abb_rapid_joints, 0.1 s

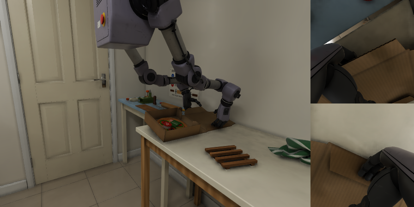R joints 34 -14 48 10 -76 108, 593 -28 55, 18 85 -50, -12 -49 -86, 57, tips 15 9 124, 24 81 126, 5 81 125, -14 84 121, -36 85 110. L joints 28 -1 63 29 -85 100, 580 130 75, 18 -91 -38, 7 -38 92, 61, tips 15 -10 124, 24 -85 125, 5 -86 126, -14 -87 122, -37 -88 108. Torso joints 571. Base. Camera -250 -736 370, 48 85 -22, 87 -49 2
T_ROB_R: MoveAbsJ [34.1,-14.3,47.7,10.3,-75.8,107.9], vmax, fine, tool0;
T_ROB_R: g_MoveTo 56.6;
T_ROB_R: Set_thumb [15.0,9.4,124.0];
T_ROB_R: Set_index [23.5,80.8,126.0];
T_ROB_R: Set_middle [5.0,81.2,124.8];
T_ROB_R: Set_ring [-14.1,84.1,121.1];
T_ROB_R: Set_little [-36.0,85.1,109.6];
T_ROB_L: MoveAbsJ [27.9,-1.4,62.9,28.5,-84.7,100.5], vmax, fine, tool0;
T_ROB_L: g_MoveTo 60.8;
T_ROB_L: Set_thumb [14.8,-9.7,124.4];
T_ROB_L: Set_index [24.0,-85.3,125.4];
T_ROB_L: Set_middle [5.0,-85.6,125.6];
T_ROB_L: Set_ring [-14.4,-86.9,121.8];
T_ROB_L: Set_little [-36.7,-88.2,108.3];
Set_torso [571.3];
Set_base [0.0,0.0,0.0];

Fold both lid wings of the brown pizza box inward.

T_ROB_R: MoveAbsJ [33.6,-14.2,45.9,12.1,-72.7,106.1], vmax, fine, tool0;
T_ROB_R: g_MoveTo 84.9;
T_ROB_R: Set_thumb [15.1,9.4,124.0];
T_ROB_R: Set_index [25.6,101.9,124.0];
T_ROB_R: Set_middle [5.0,116.7,122.3];
T_ROB_R: Set_ring [-14.2,84.2,121.2];
T_ROB_R: Set_little [-35.8,85.1,109.7];
T_ROB_L: MoveAbsJ [29.2,-6.2,60.2,18.9,-84.2,102.3], vmax, fine, tool0;
T_ROB_L: g_MoveTo 57.8;
T_ROB_L: Set_thumb [14.9,-9.3,124.3];
T_ROB_L: Set_index [24.0,-82.3,125.4];
T_ROB_L: Set_middle [5.0,-81.0,125.0];
T_ROB_L: Set_ring [-13.4,-81.8,121.7];
T_ROB_L: Set_little [-35.7,-82.2,109.4];
Set_torso [569.9];
Set_base [0.1,0.0,0.0];
